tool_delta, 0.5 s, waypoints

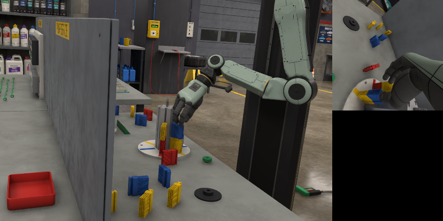R 95 352 1362, -28 94 21, -58 1 -81, 32, tips 19 30 148, 31 81 150, 8 82 150, -14 49 72. Base. Camera 510, 2 23 97, 100 -7 0

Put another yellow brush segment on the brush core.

R537625487481512439501t501500500i499500500m500501500r500499507
